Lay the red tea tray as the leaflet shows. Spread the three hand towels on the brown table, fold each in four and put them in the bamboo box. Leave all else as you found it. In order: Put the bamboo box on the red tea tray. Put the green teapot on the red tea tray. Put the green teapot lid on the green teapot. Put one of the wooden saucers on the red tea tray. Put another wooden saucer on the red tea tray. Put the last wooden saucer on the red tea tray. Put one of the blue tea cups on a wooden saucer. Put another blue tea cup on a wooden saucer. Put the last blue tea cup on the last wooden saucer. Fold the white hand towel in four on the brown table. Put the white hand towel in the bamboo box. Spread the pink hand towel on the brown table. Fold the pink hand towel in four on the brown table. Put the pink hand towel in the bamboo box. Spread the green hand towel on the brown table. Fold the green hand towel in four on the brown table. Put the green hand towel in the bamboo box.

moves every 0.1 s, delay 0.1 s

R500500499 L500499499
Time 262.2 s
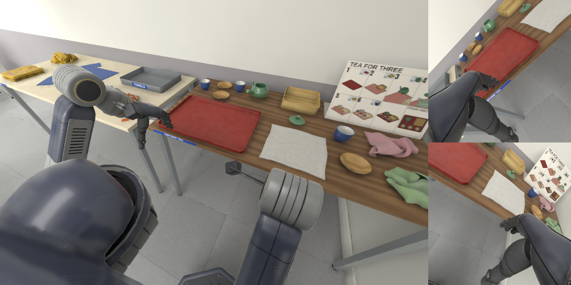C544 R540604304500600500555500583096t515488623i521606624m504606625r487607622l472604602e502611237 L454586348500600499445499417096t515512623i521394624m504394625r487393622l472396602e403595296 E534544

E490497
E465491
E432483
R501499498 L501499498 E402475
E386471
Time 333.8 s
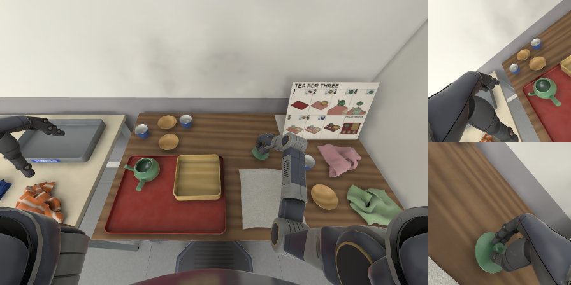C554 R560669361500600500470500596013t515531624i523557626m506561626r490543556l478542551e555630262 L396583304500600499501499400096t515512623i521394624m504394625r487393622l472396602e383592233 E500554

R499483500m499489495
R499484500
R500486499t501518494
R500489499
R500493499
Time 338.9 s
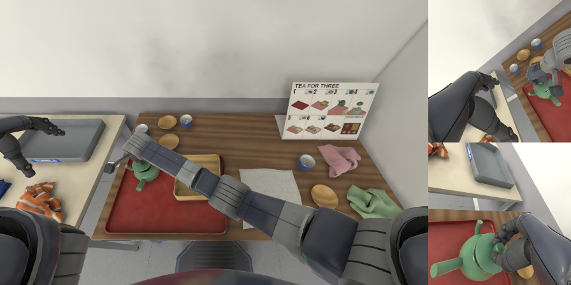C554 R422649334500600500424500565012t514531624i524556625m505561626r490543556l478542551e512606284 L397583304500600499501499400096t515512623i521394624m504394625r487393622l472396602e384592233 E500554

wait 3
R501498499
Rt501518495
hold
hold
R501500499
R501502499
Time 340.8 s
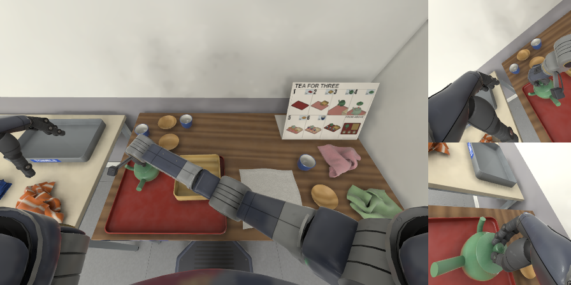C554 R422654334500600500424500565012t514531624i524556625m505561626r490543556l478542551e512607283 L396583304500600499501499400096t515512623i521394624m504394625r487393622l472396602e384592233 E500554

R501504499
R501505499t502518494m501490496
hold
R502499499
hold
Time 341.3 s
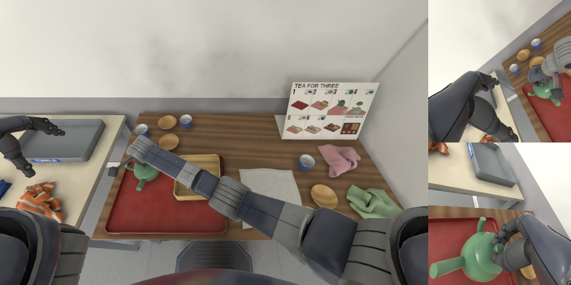C554 R421654335499600500424499565012t515530625i524555625m507560625r490543556l478542551e512607283 L396583305500600499501499400096t515512623i521394624m504394625r487393622l472396602e384592233 E500554

hold
hold
hold
hold
Rt501510498i499497499m499495499
Rt500499500i500499500m500499500
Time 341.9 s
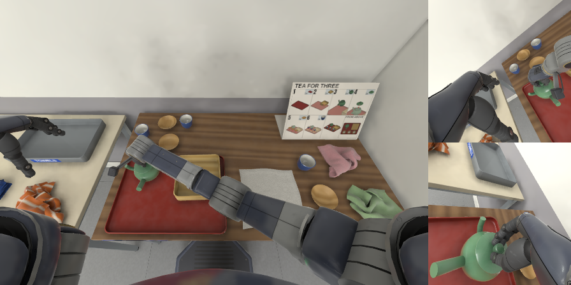C554 R422654335500600500424500565012t515530625i524555625m507560625r490543556l478542551e512607283 L396583304501600499501499400096t515512623i521394624m504394625r487393622l472396602e384592233 E500554

Rt500498500i500501500m500501500
Rt500498500i500503500m501503500
Rt500497500i500504500m500504500
Rt500494500i501512500m500508500r500499502l500499501
Rt500488499i500518500m500515500r500496504l501498505
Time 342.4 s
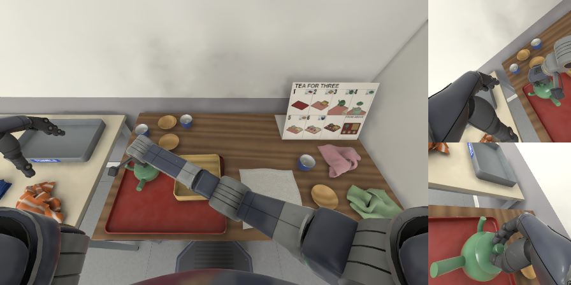C554 R422654335500600500424500565019t514527625i524558625m507563625r490543556l478542551e512607283 L396583304500600499501499400096t515512623i521394624m504394625r487393622l472396602e384592233 E500554

Rt501491499m500512500r500499505l500499504
Rr500499503l501498504
Rt500499500m499502500r500501504l501499504
Rl501499504
Rr500501503
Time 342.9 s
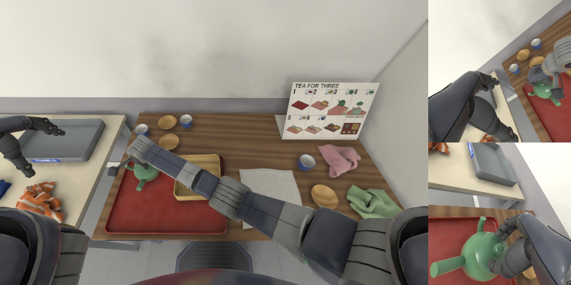C554 R422654335500600500424500565045t515516624i524576625m506577625r490541562l479539557e512607283 L396583304500600499501499400096t515512623i521394624m504394625r487393622l472396602e384592233 E500554

Rr500500502
Rl500500501
Rr500499501
Rr500499501
hold
R501495498
R501488498
R502479499
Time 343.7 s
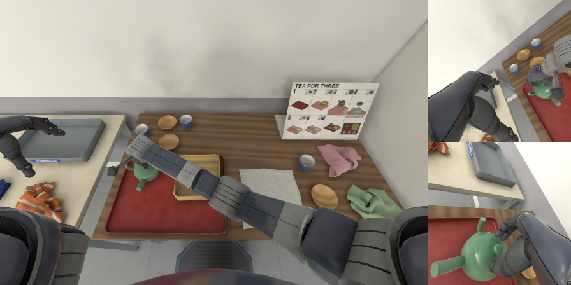C554 R422653334500600500424500565045t515516624i524576625m506577625r490540566l479539560e512607283 L396583304501600499501499400096t515512623i521394624m504394625r487393622l472396602e384592233 E500554

R503471500
R508470499500501500500t500498500i500503500m500502500
R518475497
R529485496500502500500t500495500i500505500m500504500
R538493495500502500500
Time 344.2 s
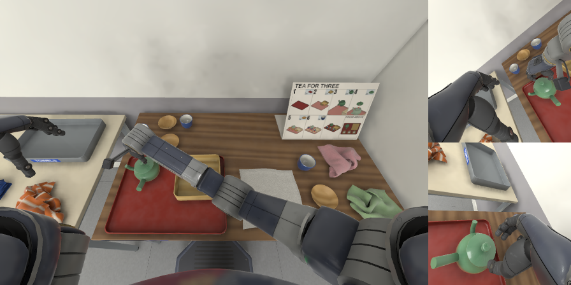C554 R427640334500600500425500566049t515515624i524579625m506579625r490540566l479539560e515608284 L397583304501600499501499400096t515512623i521394624m504394625r487393622l472396602e384592233 E500554

R543498495500502500500t500494500i500505500m500506500
R544499495500502500500i500504500
R544500495500502499500t500494500i500506500m500506500
R544500495499502499500
R544500495499502499500t501494500i500506500m500506500
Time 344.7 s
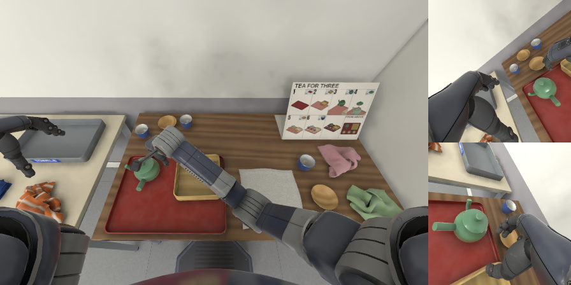C554 R449639332499600500428499569064t514507624i524586625m506587625r490540566l479539560e529620279 L396583304501600499501499400096t515512623i521394624m504394625r487393622l472396602e384592233 E500554

R544500496500502499500m500504500
R544500496500502500500t500494500i500506500m500506500
R544499495500502500500t500496500
R544499495500502499500t500494500i500506500m500506500
R544500495500502499500
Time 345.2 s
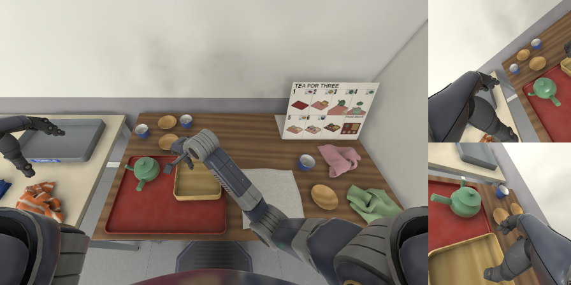C554 R473639330499600500431499572079t515500624i524594625m506594625r490540566l479539560e541627269 L396583304501600499501499400096t515512623i521394624m504394625r487393622l472396602e384592233 E500554

R543500495499502500500t500494500i500505500m500506500
R543499495499502500500
R544499495500502499500t500495500i500505500m500505500
R544500495500502499500
R540500495500502500500t500496499i500504499m500504500
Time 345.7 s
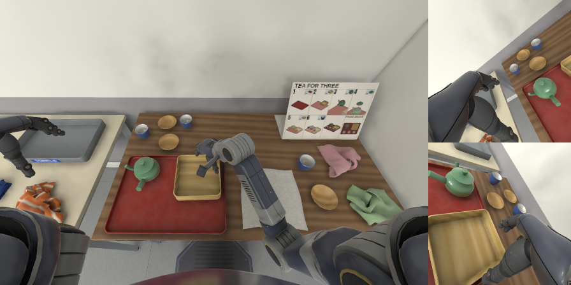C554 R496639328500600500434500575096t515491624i524603625m506602626r490540566l479539560e550631258 L396583304501600499501499400096t515512623i521394624m504394625r487393622l472396602e384592233 E500554

R534499496500502500500m500503500
R526499497m500503500
R518500498
R512500498t500499500
hold
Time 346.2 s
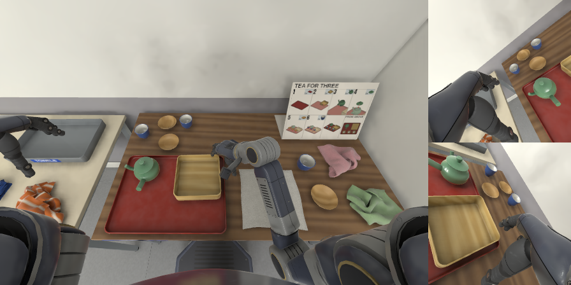C554 R511639326500600500435499576096t515488623i524605624m506606626r490540566l479539560e553632250 L396583305501600499501499400096t515512623i521394624m504394625r487393622l472396602e383592233 E500554

hold
hold
R507500498500501500500 L504503503500501500500
R515501497 L507507509500503500500
R523501495 L511511515500505500500
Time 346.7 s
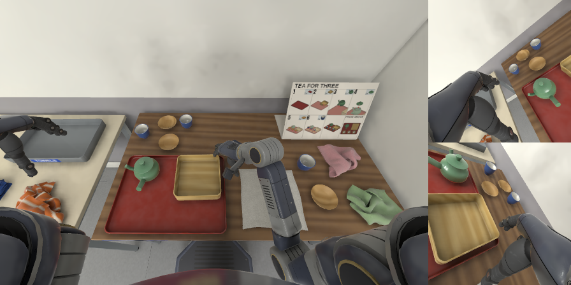C554 R513639326500600500436500577096t515488623i524605624m506606626r490540566l479539560e554632249 L397584306501600499499499400096t515512623i521394624m504394625r487393622l472396602e384592234 E500554

R528501494500501500500 L513515519500506500500
R533502492 L515518523501507500500
R537503492500501500500 L517520525501508501500
R538503492 L518521526501508501500
R538502491499501500500 L517521526501508500500e505508514
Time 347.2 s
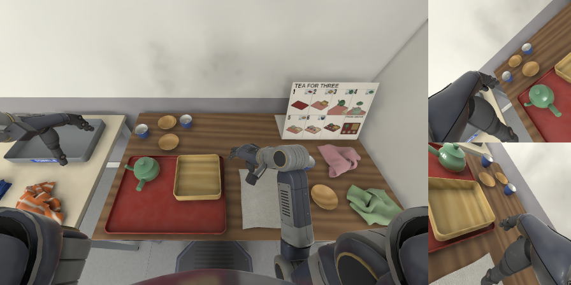C554 R530640323500600500437500578096t515488623i524605624m506606626r490540566l479539560e554632242 L404594318500600499486499401096t515512623i521394624m504394625r487393622l472396602e386597241 E500554

R538502491 L517521526500508500500
R538503492500501499500 L517521526500508500500
R538503492500502499500 L517521526501508500500
R538502491 L517520526501507500500
R538502491500501500500 L517520526501507500500
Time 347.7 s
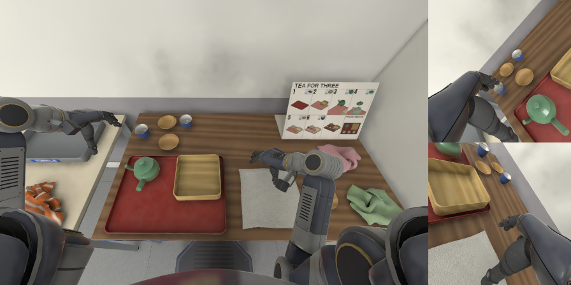C554 R550641318500600500439500579096t515488623i524605624m506606626r490540566l479539560e552632239 L413606333500600499472499404096t515512623i521394624m504394625r487393622l472396602e388601250 E500554

R538503492500501500500 L517521526501508500500
R537503492 L517521526501508500500e505502516
R537502492500501500500 L517521526501508500500
R538502491 L516521526501508500500
R538503491499501500500 L517521526500508500500
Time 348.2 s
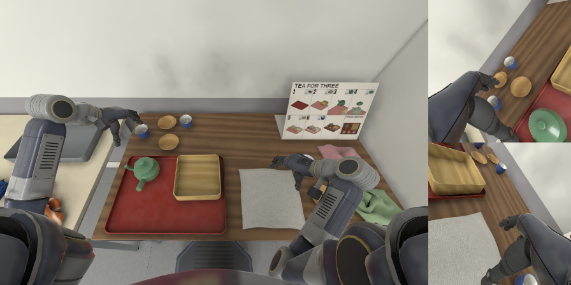C554 R570643314500600500440499580096t515488623i524605624m506606626r490540566l479539560e551632243 L421618348501600499458500409096t515512623i521394624m504394625r487393622l472396602e391603259 E500554

R538503492499502499500 L517520526501508501500
R538502492 L516520526501508501500
R537502491500501500500 L516521526501507500500
R537502491500501500500 L516521526501507500500
R537503492e518497516 L516522524501508500500
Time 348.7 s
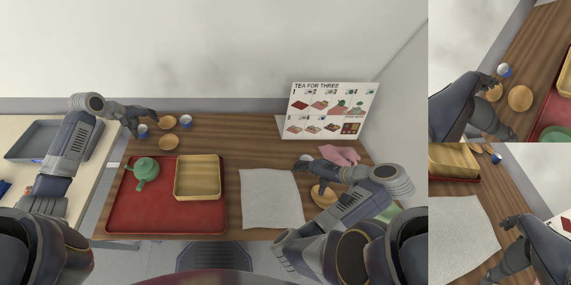C554 R591644310500600500442500581096t515488623i524605624m506606626r490540566l479539560e555632254 L430630363500600499445499417096t515512623i521394624m504394625r487393622l472396602e395603271 E500554

R537504492500501499500e524497508 L515523523501508500500
R535507492e522497505 L512526520501506500500
R533511492500501500500 L510528516500503500500
R530516493 L507532511500501500500e510503509
R527521494 L506534508
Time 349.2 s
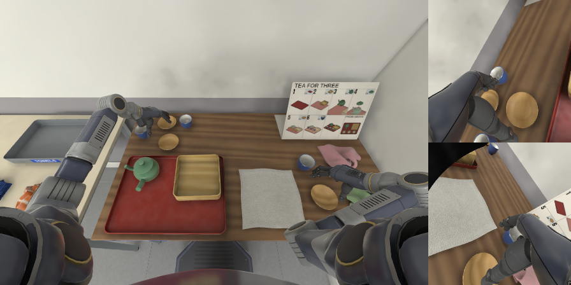C554 R610649306500600500443500582096t515488623i524605624m506606626r490540566l479539560e565630260 L437644375500600499436499423096t515512623i521394624m504394625r487393622l472396602e401603281 E500554

R521521495 L504531505
R516518496 L503525504
R512514496 L501518503
R508509497 L501512501
R504504499 L500506500
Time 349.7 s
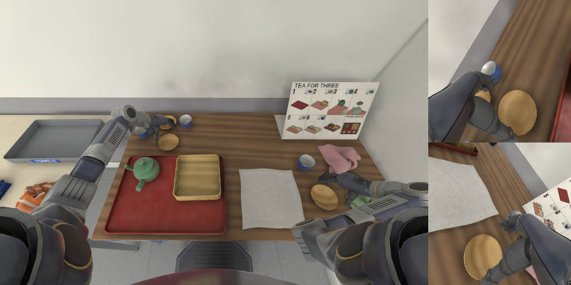C554 R619659304500600500443500582096t515488623i524605624m506606626r490540566l479539560e570628261 L438659378500600499436499423096t515512623i521394624m504394625r487393622l472396602e406606283 E500554

R501501499
L500499499
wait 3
R499500499 L500499498
L500498498
hold
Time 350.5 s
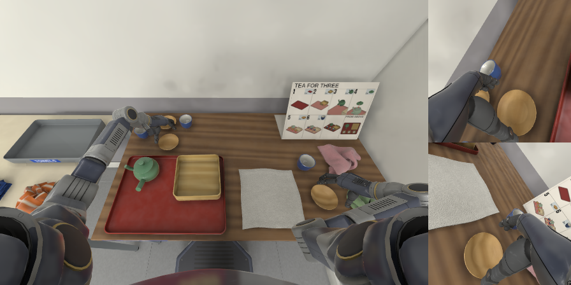C554 R620659304500600500443500582096t515488623i524605624m506606626r490540566l479539560e570628261 L438660378500600500436500423096t515512623i521394624m504394625r487393622l472396602e407606283 E500554

R499499500
hold
hold
Lt500501500i500498500
Lt500507497i500492496m500495498r500498499
Lt498514492i500486492m500487492r500491495l500495497
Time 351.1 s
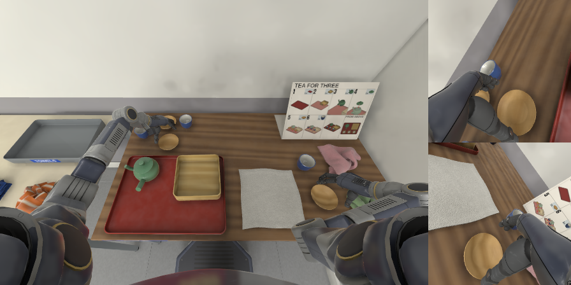C554 R620659304500600500443500582096t515488623i524605624m506606626r490540566l479539560e570628261 L438659378500600500436500423096t515513623i521394624m504394625r487393622l472396602e407606283 E500554

Lt500520488i500481487m500484489r500485491l499491494
Lt500517487i500481485m500485488r500484489l498484486
Lt501511490i500489490r500485488l498484484
Li500494493m500492493r500491492
Lm500495496r500494495
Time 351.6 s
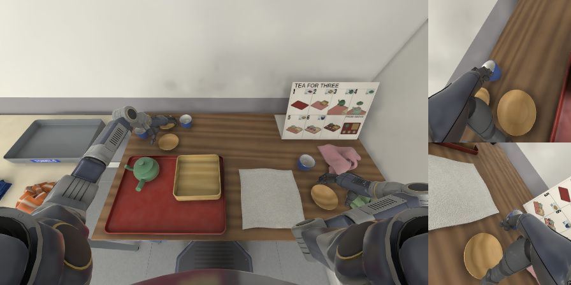C554 R620659304500600500443500582096t515488623i524605624m506606626r490540566l479539560e570628261 L438659378500600500436500423096t515535608i521373609m504375612r487375610l471382592e407606283 E500554

Ll499497496
Rt500499500i499502500 Li500499500r500499499l499497496
Rt500494497i499509496m500505497r500500506l500500501
Rt500485492i498515491m499513492r498507527l501500515
Rt501481488i498520486m498518488r496543547l497521540
Rt499482487i498518487m498518487r497575537l492563539
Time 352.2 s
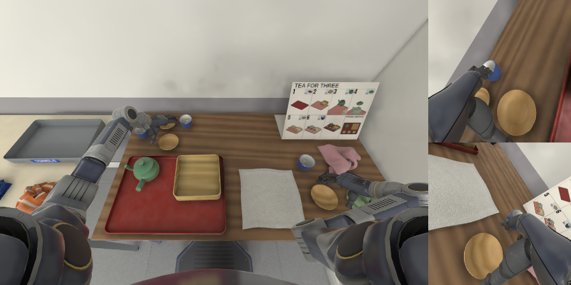C554 R620659305500600500443500582096t515482620i523611622m506611622r488540575l479538563e570628261 L438659378500600500436500423096t515536606i521370607m504370608r487369604l470378587e407606283 E500554

Rt499490490i499511490r501576512l489583508
Rt500495494i500505494m499507494r499546494l494561487
Ri500502497l499526483
Rr499510494l501507492
R500501499t500501502i500499501m500499501r499506497l500504496 L500501499t500498501i500502501r500501501l499498498
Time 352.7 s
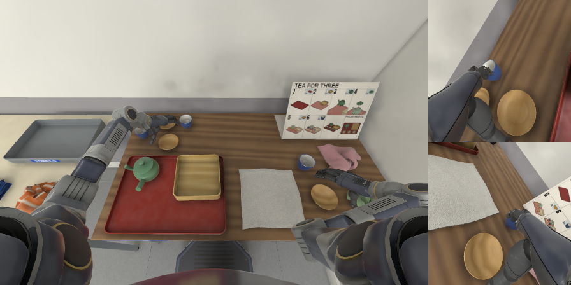C554 R620659305500600500443500582096t515464606i521629608m504630608r489623609l469620589e570628261 L438659378500600500436500423096t515536606i521370607m504370608r487369604l470378586e407606283 E500554

R500504499t500501501 L500503499t500495503i500504502m500501501
R500507499t500502501i500498501m500499500r500498503l501499501 L501507499501500499500t500498502i500502501m500500501r500504503l500501501
R499510499t500511507i500493504m500496502 L501510499t500492506i500505504m500503502
R499512499501500500500t500505504i500495504m500495504r500495504l501496504 L501512499501500499500t500500501i500501502m500503503r500503503l501503503
R500514499502500501500t500502503r500496503l501498502 L501513500502500499500t500498502i500503503m500505504r500504504l501503503
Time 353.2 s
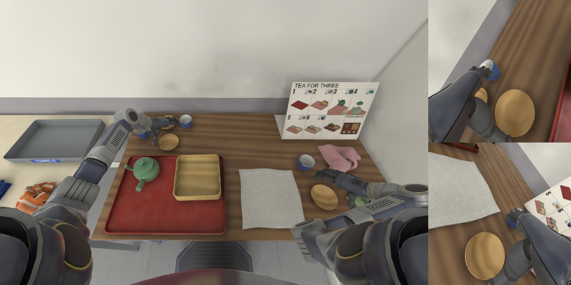C554 R620662304500600500443500582096t515467609i521627609m504629609r488628608l470622587e569629261 L439662378501600500436501423096t515532610i521373609m504371609r487372607l470378587e408608283 E500554

R500515499t500499501i500498503m500496504r500495504 L501514500t500500501i500504503m500504504r500504504
R500515499t500501502i500496504m500496504r500496503l500499501 L500515499501500499500t500498502i500505504m500505504r500505504l501502502
R499514499501500500500t500503502 L500515499t500498502i500504503m500505504l501502502
R499515499t500503502m500498502l500499501 L500515499t500497502l501502502
R500514499t500504502i500496502m500498501l501498503 L500514499i501500500m501500500
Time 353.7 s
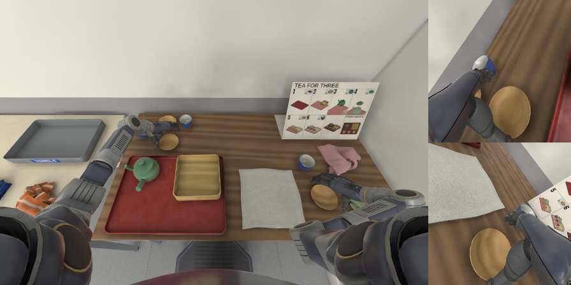C554 R619671305499600502443498582096t515471614i521621615m504622616r488621612l471620589e568629260 L439671378502600502436503423096t515529613i521379615m504378615r487378612l471381590e411610282 E500554

R500511499t500501500i500500499m500499500l500501500 L500511499t500495502i500504502m500502500
R500508499i500501499l501498502 L500508499t499500500i500500501m500500501
R500506499i500502499 L500506499t500497501i500502501m500502501
R500503499 L500503499t500502499i500498499m500499500e499497502
R500501499
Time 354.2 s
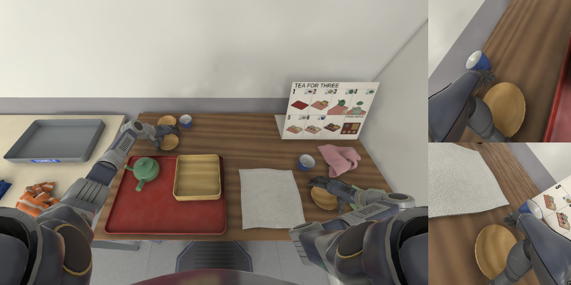C554 R619676305499600502443497582096t516474615i521620615m504620616r488621613l472617592e568629259 L439676378502600502436503423096t515525615i521381616m504380617r487379613l472383592e413611283 E500554

hold
hold
hold
Rt500506504i500491506m500492506r500492506l499492506 Lt500495504i500508506m500508506r500509506l500506505
Rt500512508i500487508m500489508r500489508l499489508 Lt500488507i500512508m500512508r500512508l500509508
Ri500487508m500488507r500488507l500489507 Li500514508m500513508r500513507l500509508
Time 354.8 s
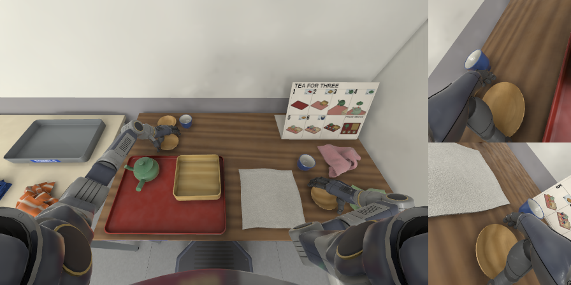C554 R620677304499600502443497582096t515475615i521618617m504619618r488619614l472612596e568629259 L439677378502600502436503423096t515525615i521381616m504381618r487381614l472384593e412610283 E500554

Ri500486505m500487504r500487504l500495503 Lt500492504i500515505m500513504r500513504l500511508
Rt500508503i500494503m500489502r500492502l500498501 Li500507502m500506501r500505502l500507505
Rt500503501i500499500m500497501 Lt500503499i500499500m500505500r500504501
Rt500507502i500498500r500495500l499500500 L500500499t500497501m500499500r500502500l501503501
Rt500512504i500494502m500498500 Lt500490503i500502501m500501501
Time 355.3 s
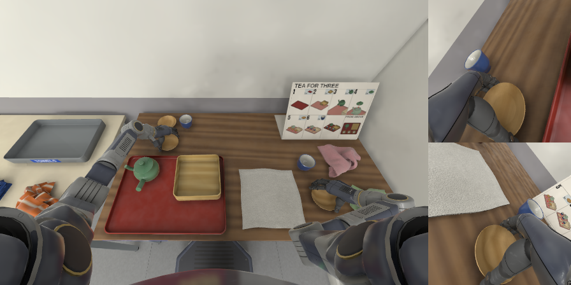C554 R620677305499600502443497582096t516483621i521606624m504604625r488603622l473598606e568629259 L439677378502600502436503423096t515518621i521394624m504396625r488397622l472399604e412610283 E500554

Rt499516504i500490503m500495500r500498500 Lt500484504i500506502m500502501
Rt499518505i500489504m500494501r500497501 Li500507502m500505501
Lt500487503i500508502m500506500r500503501
Li499509503m500507501r500504501l499497499
Rt500518505m500496500r500498500
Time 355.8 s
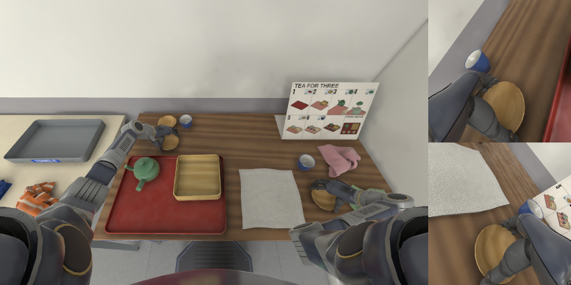C554 R620677305499600502443498582096t515485622i521605624m504603626r488601622l472597606e568629259 L439677378502600502436503423096t516512622i521393624m504395625r487398622l473403606e413610284 E500554

Lm500506501r500502500
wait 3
Lt498488502r501503501
hold
hold
R500498499 L500497499
R500495499 L500493499
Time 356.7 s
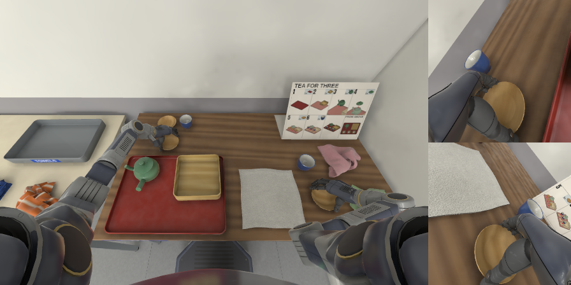C554 R620677305499600502443498582096t515485622i521605624m504603625r488601621l472597606e568629259 L439677378502600502436503423096t516513623i521393624m504395626r487398622l472400605e413610284 E500554

R500492500t501517504i499490503r500497501 L500489499
R499489500 L500486499
R499487499t501511503 L500485499t501486503i500511502m500508499r500499500l500503502
R499485499t500509502i500494500m500495500l500502499 L500482500t501503500i501499499m500500499r500499499l500501500
R499485499t499492498i501505498m500500499r500502499 L500482499i501497498
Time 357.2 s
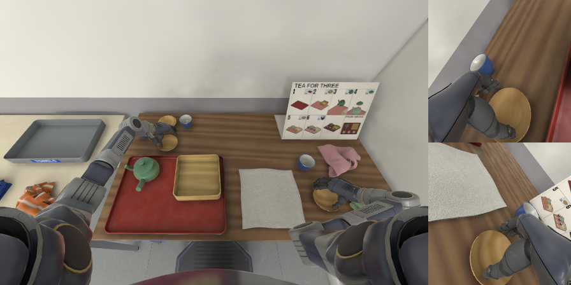C554 R619673305499600502443498582082t516500626i520596627m504599626r488598622l472597606e568629259 L439672378502600502436503423085t514502624i520402627m504401626r488401623l472400605e411610283 E500554

R498491499t499494499i501508498m500501500 L500488498l500497499
Rt499500499i500505499m500501500
R500499499t500497499i500500499m500501500
Ri500499500m500501500 L500499500
L500499499
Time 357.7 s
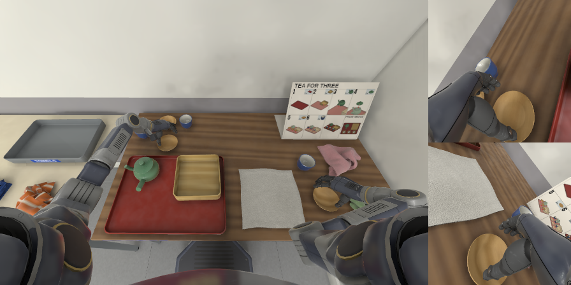C554 R619668305499600502443497582085t515499626i521600626m504598625r488600621l472598606e568629260 L439666378502600502436503423089t515505624i521401625m504401625r488400622l473401605e409609282 E500554

R499500499
Lt500502500i501498500m500498500r500509500l500502501
Lt500504499i501499500m501496500r500533493l501520505
Lt500506499i502498500m502494500r501556467l506551494
Li502495499m502495500r502548451l507558467
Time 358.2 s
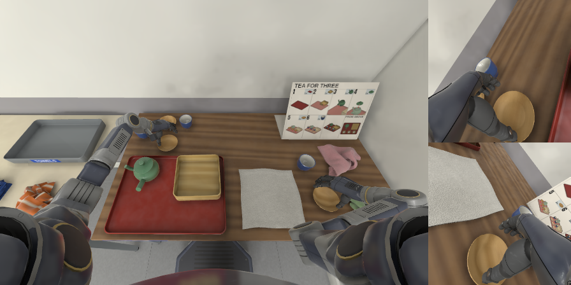C554 R619668305499600502443497582090t515494625i521600626m504599625r488600621l472598606e568629260 L439666378502600502436503423093t515508624i522399625m504399625r488413621l473406607e409609282 E500554

Lr502524458l505537454
Lr501505479l501510465
Ll500499485
Lr500500498l500498495
L500499499500501501500t500499500i500501501m500501500r500500498l500499497
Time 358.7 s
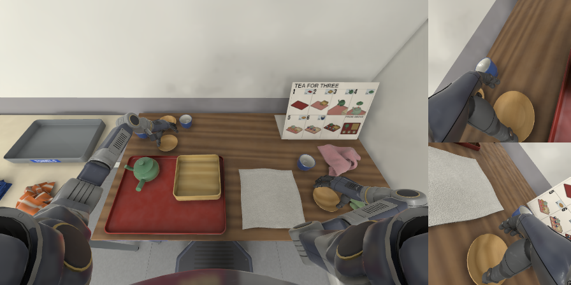C554 R619668305499600502443497582090t515494625i521600626m504599625r488600621l472598606e568629260 L439666378502600502436503423096t515512623i524394624m506394625r490461570l479462564e409609282 E500554

L501499499500502501500r500500498l500499497
L502499498499504502500t500497501i500504501m500503500r500499497
L503498498499507504500i500503501r500500498
L504498498498509505500t500495501i500503501m500501500r500499498
L504498498498510506500t500491502i500503501m500502501
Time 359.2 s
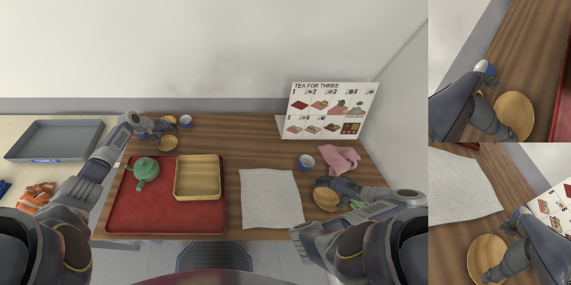C554 R619668305499600502443497582090t515494625i521600626m504599625r488600621l472598606e568629260 L440666378499600501431500428096t515510624i524397625m506397625r490460567l478461560e409608284 E500554

L504497498498510506500t500497500i500503500m500503500
L505497497498510506500t500498500i500504500m500505500
L505498497498511506500t500498499i500503499
L505498497498511506500t500497500i500504500m500505500
L504497498499510506500t500496500i500504500m500505500
